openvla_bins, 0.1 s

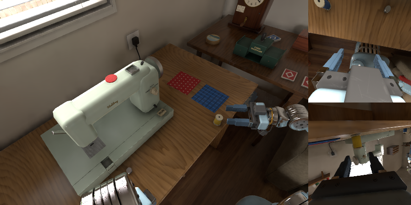R 299 48 668, -96 -2 28, -20 77 -61, 54. L -46 290 414, 6 63 77, 70 -57 42, 94. Camera 632, -6 -63 -77

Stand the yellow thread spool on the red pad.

127 129 130 128 128 128 146 128 128 128 128 128 128 255
